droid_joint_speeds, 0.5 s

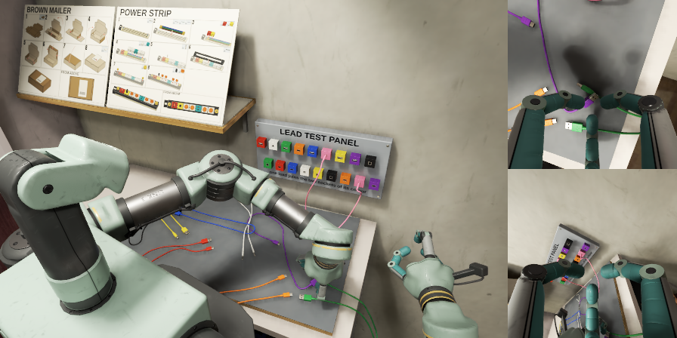R joints 39 78 -54 120 -13 -16 -83, 563 -319 205, 90 42 -12, -11 -5 -99, 27, tips 0 -21 133, 19 11 132, -19 11 133. L joints 94 -17 -112 75 -128 99 32, 487 -126 45, 29 22 -93, 83 -54 13, 26, tips 0 21 133, 18 -10 133, -18 -10 132. Torso joints 325. Base. Camera -73 -357 799, 66 50 -56, 57 -82 -6

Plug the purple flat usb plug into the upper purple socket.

[0.00, 0.00, 0.00, 0.00, 0.00, 0.00, 0.00, 0.81, 0.000, 0.000, 0.000, 0.000, 0.000, 0.000, 0.000, 0.000, 0.000, -0.07, -0.01, -0.03, -0.10, 0.00, -0.02, 0.02, 0.89, 0.000, -0.011, -0.001, -0.010, 0.006, 0.000, 0.007, 0.005, 0.000, 0.000, 0.000, 0.000, 0.000]
